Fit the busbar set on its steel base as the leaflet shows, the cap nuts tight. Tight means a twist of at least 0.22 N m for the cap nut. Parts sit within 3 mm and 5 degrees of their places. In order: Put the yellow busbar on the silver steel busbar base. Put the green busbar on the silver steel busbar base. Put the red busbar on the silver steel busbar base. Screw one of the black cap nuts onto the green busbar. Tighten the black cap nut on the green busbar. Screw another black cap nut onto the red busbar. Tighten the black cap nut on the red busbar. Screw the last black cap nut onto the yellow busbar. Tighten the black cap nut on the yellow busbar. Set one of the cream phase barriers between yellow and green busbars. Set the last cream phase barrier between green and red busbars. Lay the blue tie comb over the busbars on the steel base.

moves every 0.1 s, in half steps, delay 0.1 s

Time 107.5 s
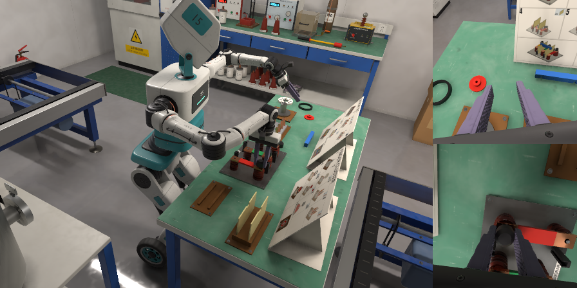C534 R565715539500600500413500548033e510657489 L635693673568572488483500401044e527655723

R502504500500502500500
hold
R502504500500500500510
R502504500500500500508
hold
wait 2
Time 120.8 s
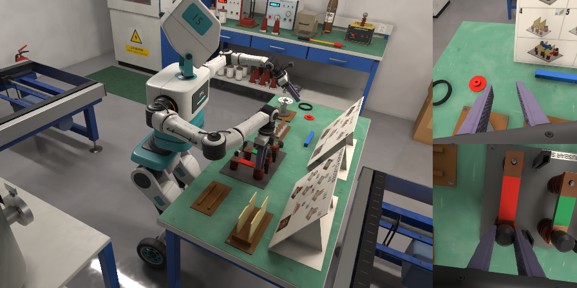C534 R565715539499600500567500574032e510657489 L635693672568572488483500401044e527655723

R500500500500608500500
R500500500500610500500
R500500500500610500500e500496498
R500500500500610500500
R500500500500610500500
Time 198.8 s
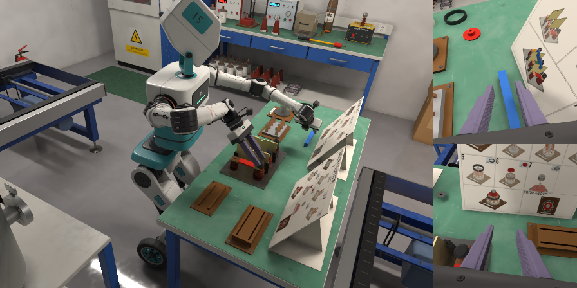C534 R560693516560572465450500413043e484625477 L648719629540571558582500443041e568666642

hold
hold
L500516498
L500530498
L500540498500502500500
L502540500
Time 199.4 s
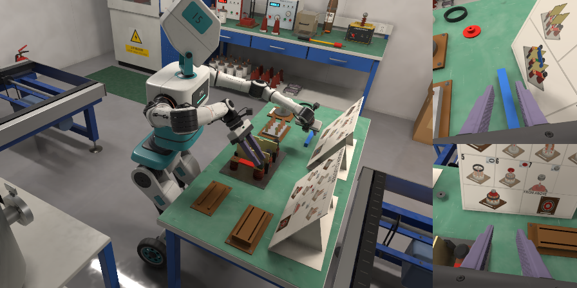C534 R560693517560572465450500413043e484625477 L648723628540571558582500443041e567667641

L500536500
L500528500
L500514498
hold
hold
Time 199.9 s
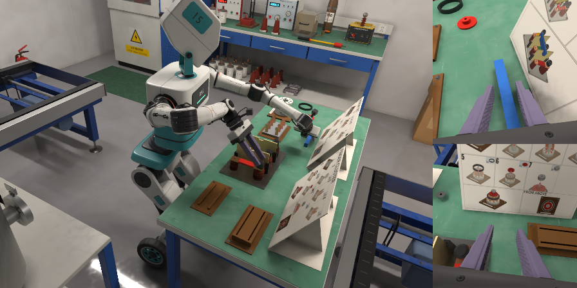C534 R560693517560572465450500413043e484625477 L648731628541571558582500443041e566671640

L500500502500500500460
hold
hold
hold
hold
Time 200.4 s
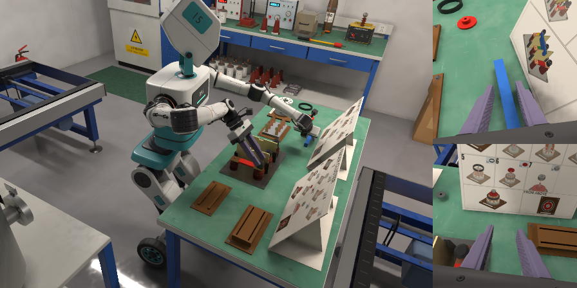C534 R560693517560572465450500413043e484625477 L648731628541571558582500443034e566671640

hold
L500500500
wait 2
L497484495500506500500
L492468490500514500500
L486460485500524500500
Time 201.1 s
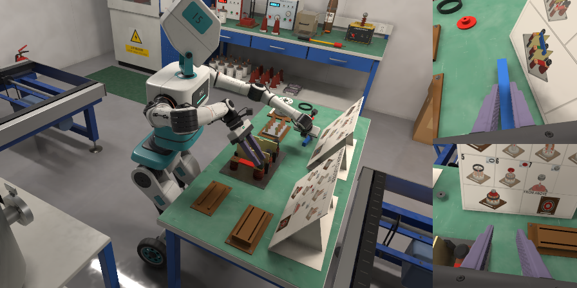C534 R560693516560572465450500413043e484625477 L648730628542571557581500441020e567671642

L481462480500532502500
L478462478500536502500
L476464477500538502500
L478464478502538500500
L478464476502538500500
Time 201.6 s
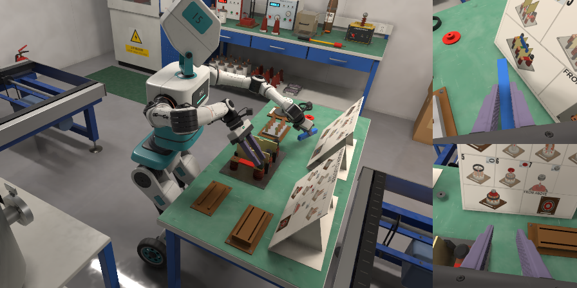C534 R560693517560572465450500413043e484625477 L643719623557571542560500420020e568667660

L478464476500538502500
L478466476500538502500
L478466476500538500500
L476466475500538500500
L474466475500538500500
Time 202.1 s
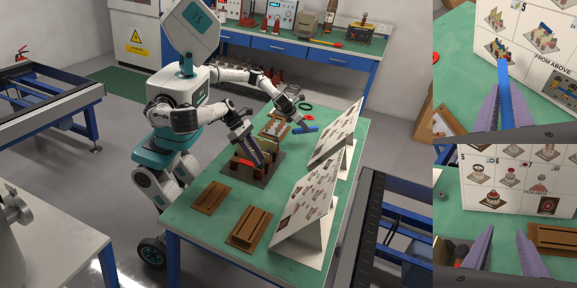C534 R560693517560572465450500413043e484625477 L636709615569571517524500403020e566662677

L474466473500538500500
L474468473500538502500
L472470475500536502500
L470470474500536500500
L469472472500538500500
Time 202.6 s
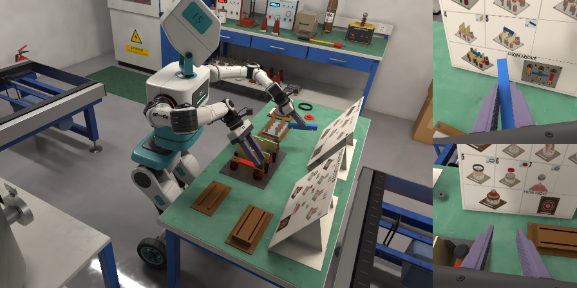C534 R560693517560572465450500413043e484625477 L628700608570571492488500401020e562658687

L467474472500538500500
L465476471500538500500e484486532
L463480471500538500500
L463484471500538502500
L461486468500538502500
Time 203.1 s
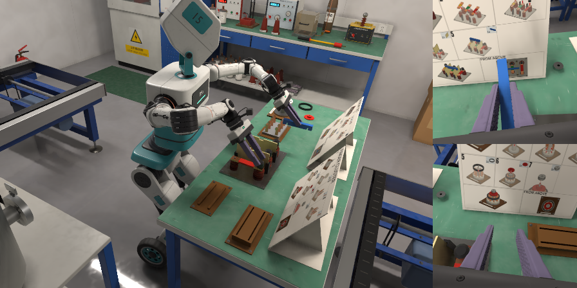C534 R560693517560572465450500413043e484625477 L619694600563571468454501411020e558656695

L459490468500538500500
L457494468498538500500
L455498469498538502500
L455500469500538502500
L455500469500538500500
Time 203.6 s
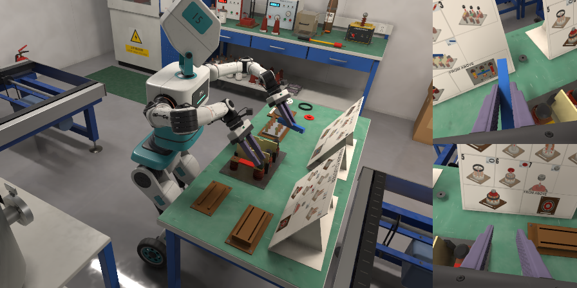C534 R560693517560572465450500413043e484625477 L607692592547571447425500433020e555656699

L453502469500538500500
L452504471500538500500
L453504469500540500500
L453504469500540500500e505502493
L452506471500538500500e505502493
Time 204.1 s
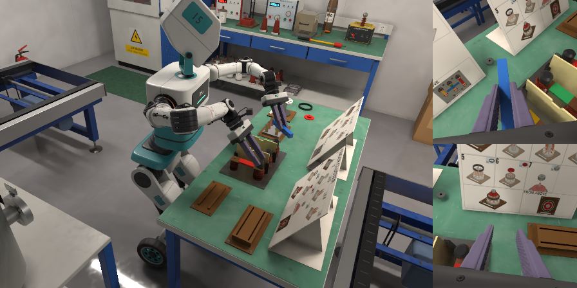C534 R560693517560572465450500413043e484625477 L594693583525571434406500465020e555658698

L452506473500538500500e508504489
R500500500 L452506473500538500500
L452508473500538500500
L452506473500538500500
L452508475500538502500
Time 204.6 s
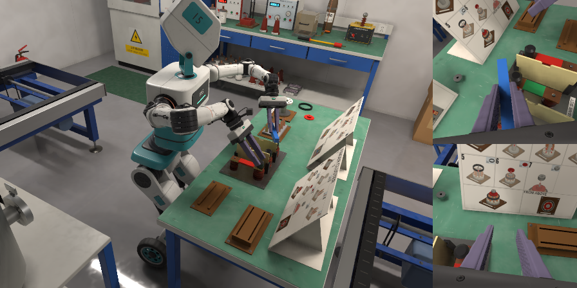C534 R560693517560572465450500413043e484625477 L581695576500571430400500500020e558660693

L454508475500538502500
L452510475500538500500
L451508477500538500500
L453510479500536500500
L462514483500532500500
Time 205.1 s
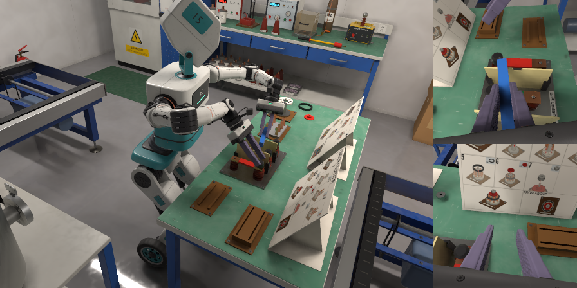C534 R560693516560572465450500413043e484625477 L568697569475571434406500535020e563663683

L472516487500524500500
L485510491500512500500
L494504497
hold
hold
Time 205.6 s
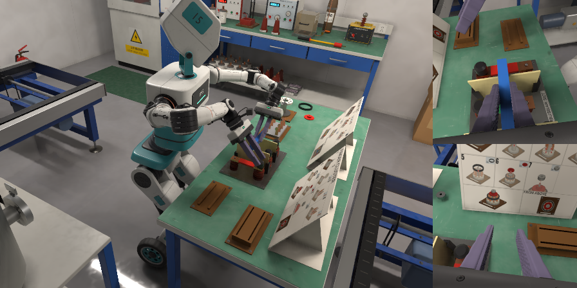C534 R560693517560572465450500413043e484625477 L563699567466571438412500548019e564665679

L504502501
L506506501498498500500
L504514501
L500518500
L500520500
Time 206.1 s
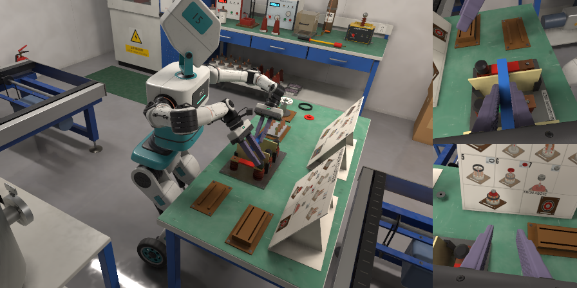C534 R560693517560572465450500413043e484625477 L563702567466570437412500548019e564667680

L500520500
L500520500
L500518500
L500510500
hold
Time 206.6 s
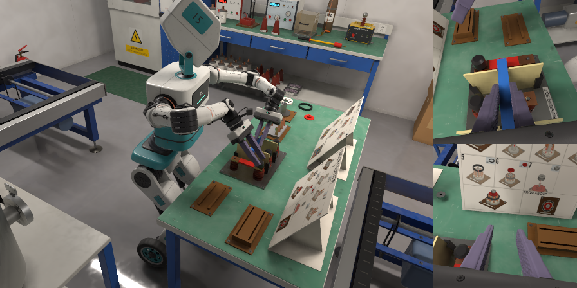C534 R560693516560572465450500413043e484625477 L563706567467570437412500547019e564668680

hold
L500504500502500500515
hold
hold
hold
hold
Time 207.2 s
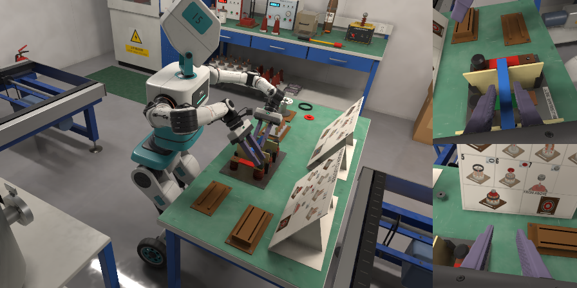C534 R560693516560572465450500413043e484625477 L563707567466571438412500547034e564669680

L500500500
L500490500
L500474500
L509462516500492500530
L528464546500480500500e482472552
L542472571500470500500
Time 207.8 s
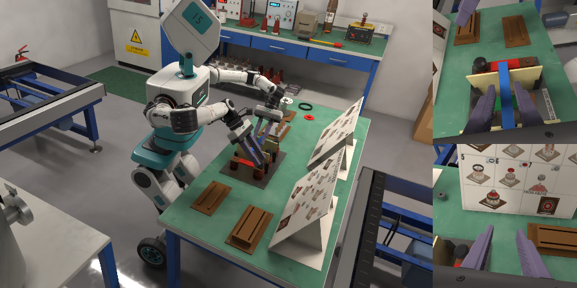C534 R560693516560572465450500413043e484625477 L565701569469571437410500544034e562665685

L550480582500464500500
L554486585500462500500
L553488587502462500500
L553488589502462500500
L553488589502462500500
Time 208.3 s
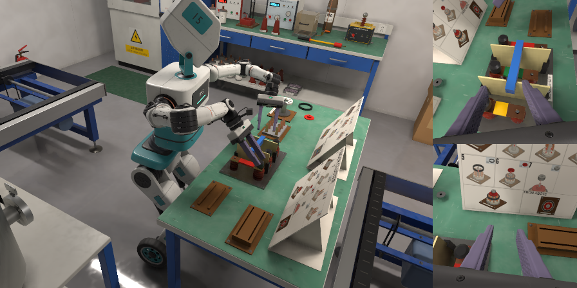C534 R560693517560572465450500413043e484625477 L579696592493571430401500510064e548660707

L551490589502462500500
L551490587500462500500
L545492575500468500500
L532494557502478500500
L521496532502486500500
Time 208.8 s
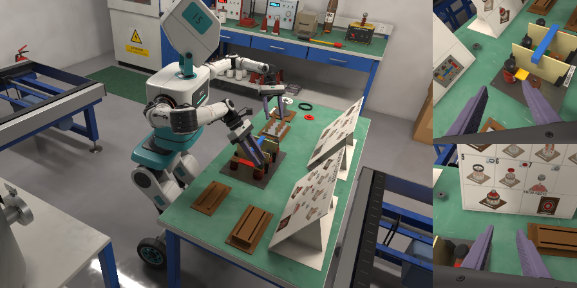C534 R560693517560572465450500413043e484625477 L592694615516571432403500477064e534658719

L510498512
L502498502
hold
L500500500
hold
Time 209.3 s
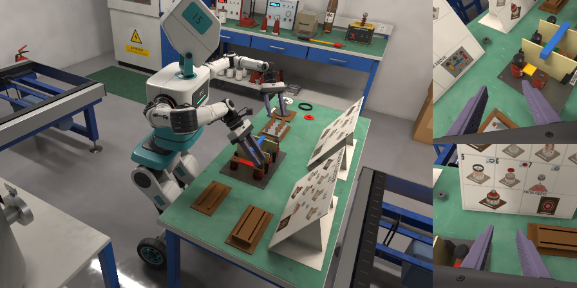C534 R560693516560572465450500413043e484625477 L594693617519572433404500473064e534657719

hold
hold
hold
hold
hold
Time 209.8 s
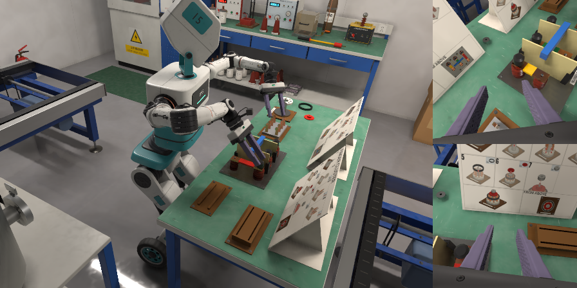C534 R560693516560572465450500413043e484625477 L594693617519572433404500473064e534657719

hold
hold
hold
hold
hold
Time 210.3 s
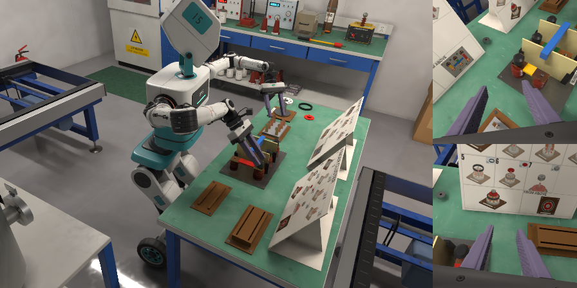C534 R560693516560572465450500413043e484625477 L594693617519572433404500473064e534657719

done
